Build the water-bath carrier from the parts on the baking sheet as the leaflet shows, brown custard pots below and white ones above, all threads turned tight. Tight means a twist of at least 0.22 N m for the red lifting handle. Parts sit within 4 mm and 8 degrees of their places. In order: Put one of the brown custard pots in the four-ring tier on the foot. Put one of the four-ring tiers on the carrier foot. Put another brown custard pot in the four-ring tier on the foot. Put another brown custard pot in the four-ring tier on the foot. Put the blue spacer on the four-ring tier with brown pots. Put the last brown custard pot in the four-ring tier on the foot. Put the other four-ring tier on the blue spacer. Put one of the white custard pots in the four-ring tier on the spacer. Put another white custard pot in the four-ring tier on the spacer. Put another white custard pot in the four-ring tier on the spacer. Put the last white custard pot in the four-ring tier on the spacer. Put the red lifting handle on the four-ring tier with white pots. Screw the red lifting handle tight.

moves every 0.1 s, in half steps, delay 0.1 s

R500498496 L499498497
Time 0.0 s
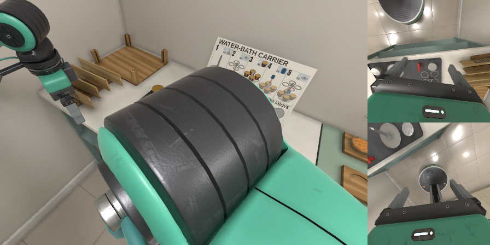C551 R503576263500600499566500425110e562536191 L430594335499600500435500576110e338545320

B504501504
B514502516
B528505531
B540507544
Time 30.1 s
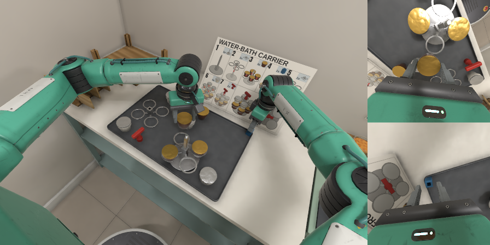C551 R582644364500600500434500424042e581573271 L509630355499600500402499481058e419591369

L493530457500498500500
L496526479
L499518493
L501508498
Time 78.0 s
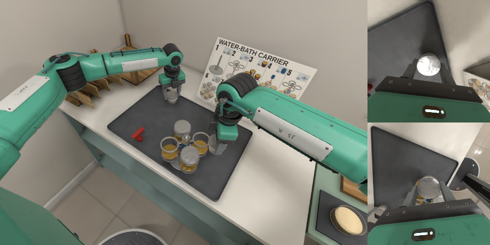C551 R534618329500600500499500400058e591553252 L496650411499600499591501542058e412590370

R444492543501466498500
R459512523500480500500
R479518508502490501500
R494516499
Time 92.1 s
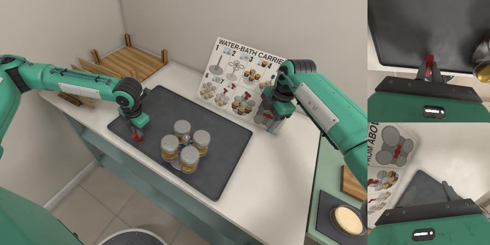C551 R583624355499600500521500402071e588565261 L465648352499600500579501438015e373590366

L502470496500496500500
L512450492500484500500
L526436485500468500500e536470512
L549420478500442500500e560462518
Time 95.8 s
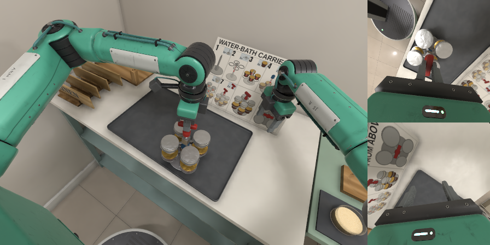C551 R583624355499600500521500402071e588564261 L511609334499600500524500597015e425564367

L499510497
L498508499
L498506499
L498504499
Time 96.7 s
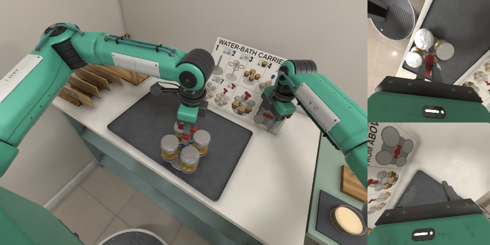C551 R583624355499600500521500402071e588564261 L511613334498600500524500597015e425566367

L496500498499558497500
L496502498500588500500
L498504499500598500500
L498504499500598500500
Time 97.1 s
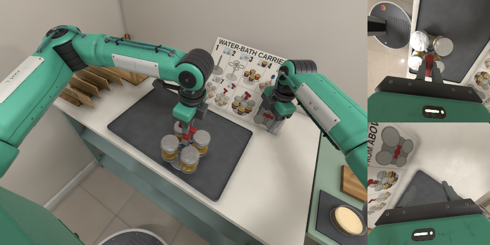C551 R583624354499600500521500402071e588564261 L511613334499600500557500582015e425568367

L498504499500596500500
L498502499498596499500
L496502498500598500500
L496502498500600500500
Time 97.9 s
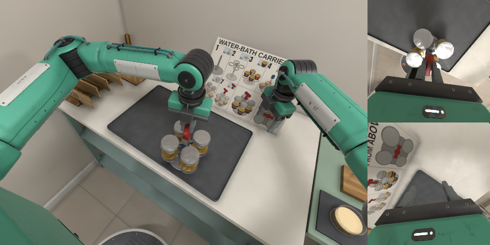C551 R583624354499600500521500402071e588564261 L511613334499600500596501471015e427574368

L498498499500500500540
L498500499500500500540
L498500499500500500540
L496500498500500500527
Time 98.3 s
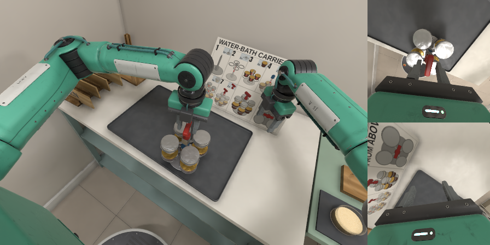C551 R583624355499600500521500402071e588564261 L511613334499600500595501470038e427574368

hold
hold
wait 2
L499498497497500501500
hold
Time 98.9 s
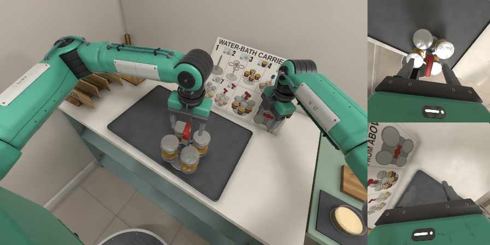C551 R583624355499600500521500402071e588564261 L511613334499600500595501470076e426574368

L496498498500500500500
L485498489
L471498481
L456498472500490500500
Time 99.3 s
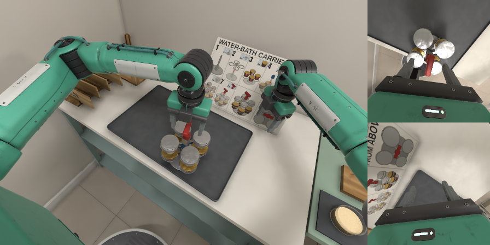C551 R583624355499600500521500402071e588564261 L510613333499600500595501470076e426574368

L446498469500476500500
L443498479500468500500
L443498495500468500500
L452498516499468502500
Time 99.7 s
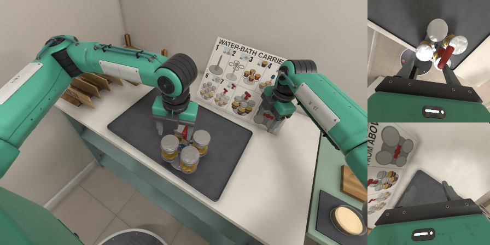C551 R583624354499600500521500402071e588564261 L500613328499600500599501483076e419575369

L465500530499468502500
L486500537500468500500
L506500540500468500500e489492500
L529498534500468500500e514490498
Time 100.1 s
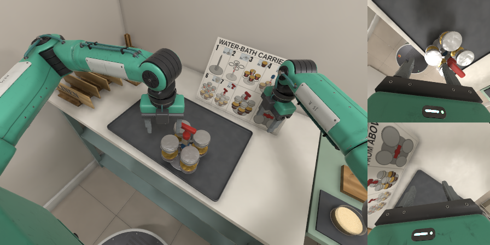C551 R583624355499600500521500402071e588564261 L493613333499600499600501507076e410575370

L545498522502468501500
L555498500502468501500
L557498479500468500500
L551498459500468500500
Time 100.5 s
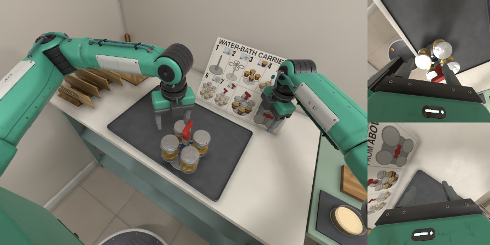C551 R583624355499600500521500402071e588564261 L501613338498600499595502530076e416573370

L538498444500468500500
L519498436501468498500
L500500435501468498500
L478500440500468500500
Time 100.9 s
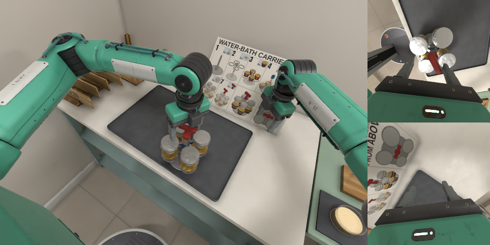C551 R583624355499600500521500402071e588564261 L509613328499600499585502552076e427572367

L464498453500468500500
L454498475500468500500
L451498496500468500500
L458498516500468500500e455494508
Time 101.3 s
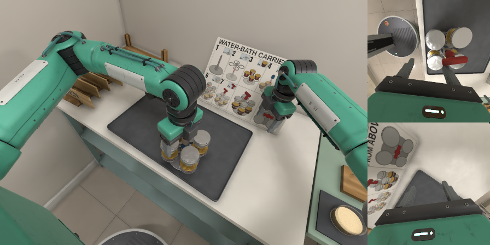C551 R583624354499600500521500402071e588564261 L503613319499600500571501571076e426571367

L471498531500468500500
L492500542499468502500
L511500549499468502500
L533500543500468500500
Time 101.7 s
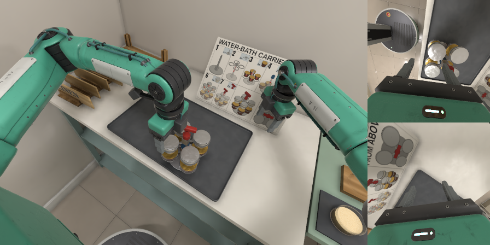C551 R583624354499600500521500402071e588564261 L498613324499600500552501585076e418570369

L548500530500468500500
L561498511500468500500
L564498493502468501500
L558498473503468499500
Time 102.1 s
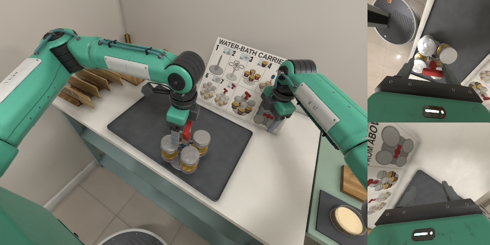C551 R583624355499600500521500402071e588564261 L507613331498600499530502595076e423570368

L550498456501468498500
L531498446501468498500e544488484
L510498443500470500500
L488498449500468500500
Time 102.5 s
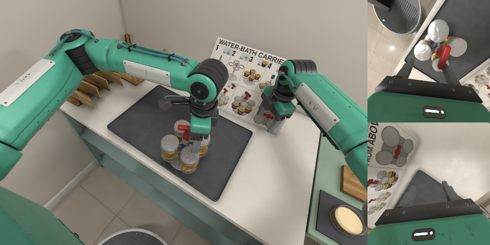C551 R583624355499600500521500402071e588564261 L518613324498600499507501600076e435567364

L469498460500468500500
L458500481500468500500
L454500500500468500500
L460498522500468500500
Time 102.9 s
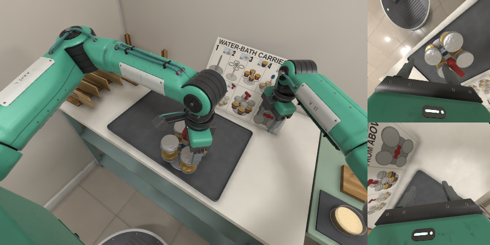C551 R583624354499600500521500402071e588564261 L513613316498600500484500599076e435566364

L469498541500468500500
L487498553500468500500
L506500560500468500500
L529500554500468500500
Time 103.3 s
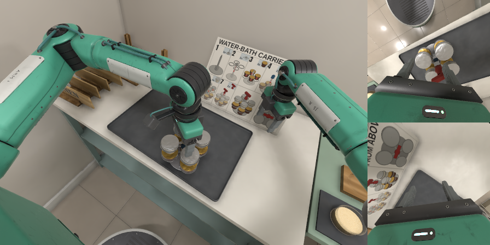C551 R583624354499600500521500402071e588564261 L507613323499600499461500592076e426566367

L546500544500468500500e525494493
L557498525502468501500
L562498508503468499500
L557498486501468498500
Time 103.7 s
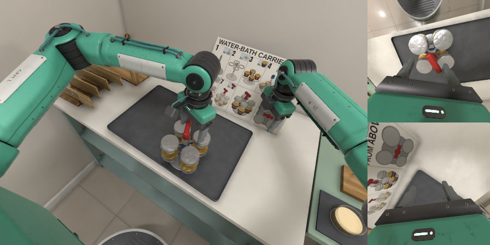C551 R583624355499600500521500402071e588564261 L516614333498600499440500580076e430565366

L548498471500468500500
L528498457500470500500
L508498451501470498500
L486498457501468498500
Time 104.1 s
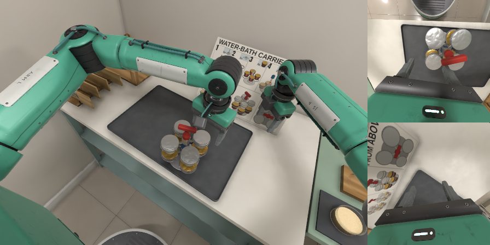C551 R583624355499600500521500402071e588564261 L526614328498600499423499564076e440564362

L469498467500468500500
L456498485500468500500
L450498504500468500500e457492514
L450498528500466500500
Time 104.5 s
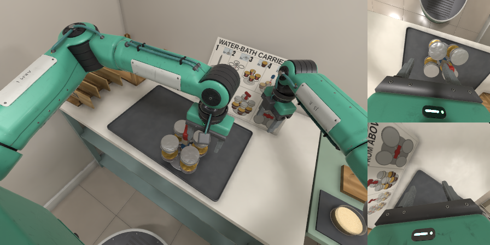C551 R583624354499600500521500402071e588564261 L522614322499600500410499544076e438563362

L457498542500468500500
L463500530500480500500
L471500507500492500500
L482498512
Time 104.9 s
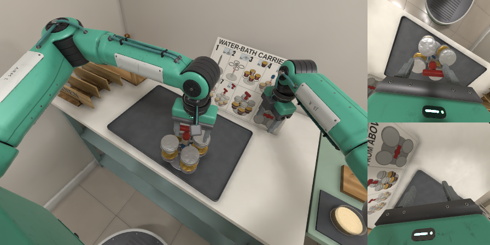C551 R583624355499600500521500402071e588564260 L513614328499600500403499524076e428562365

L493496536
L497498536
hold
hold
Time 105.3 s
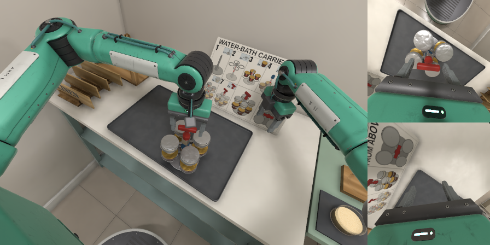C551 R583624355499600500521500402071e588564261 L511614333499600499403499524076e424563367

L499498497500500500474
hold
hold
hold
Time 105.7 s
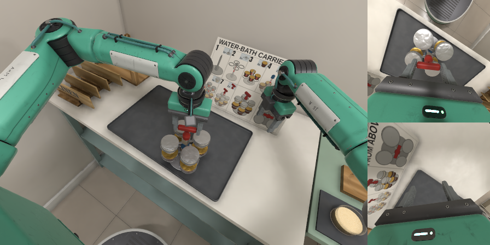C551 R583624354499600500521500402071e588564261 L511614334499600499403499524059e424563367

hold
hold
L498500499500514500500
L498504499500550500500
L497508501500582500500
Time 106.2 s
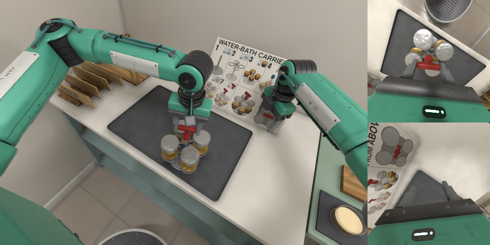C551 R583624354499600500521500402071e588564261 L511614334499600499404499527059e424563367

L497510501500594500500
L497510501500596500500
L497510501500596500500
L498510499498598499500
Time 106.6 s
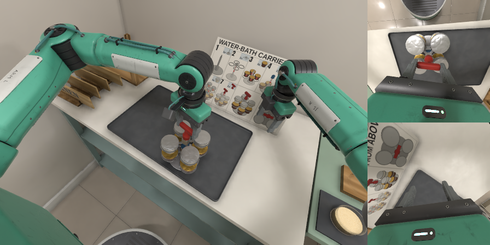C551 R583624354499600500521500402071e588564261 L511614334499600500439499579059e425567367

L498510499498596499500
L498510499498596499500
L498510499498596499500
L496508498498596499500
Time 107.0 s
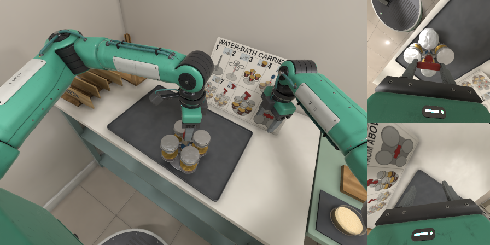C551 R583624354499600500521500402071e588564261 L511614334499600500504500600059e426570367

L496508498498596499500
L496508498498596499500
L496508498497596501500
L496510498497598501500
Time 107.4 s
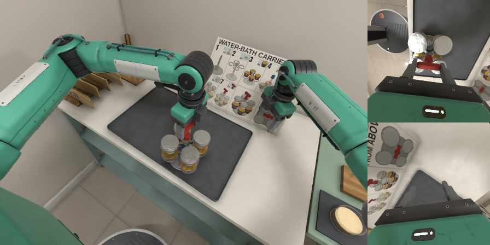C551 R583624354499600500521500402071e588564261 L511614334499600500567500574059e426574368

L496508498497598501500
L496508498497596501500
L496510498497586501500
L496510498497572501500
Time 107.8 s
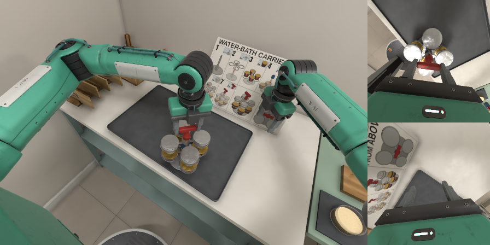C551 R583624354499600500521500402071e588564261 L511614334499600500599501513059e427577368

L496510498499556502500
L496508498499544502500
L496508498499530502500
hold
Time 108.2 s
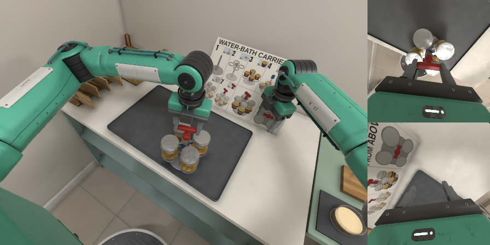C551 R583624354499600500521500402071e588564261 L511614334499600500596501470059e427578368

hold
hold
L496510498499508502500
L496510498499518502500
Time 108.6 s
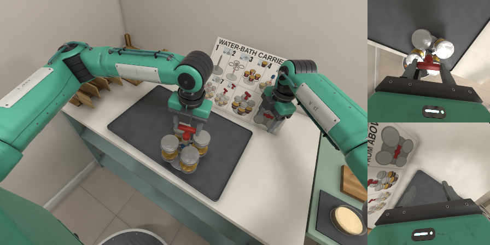C551 R583624354499600500521500402071e588564261 L511614334499600500594501465059e427578368

L496510498499526502500
L496510498499528502500
L496508498499524502500
hold
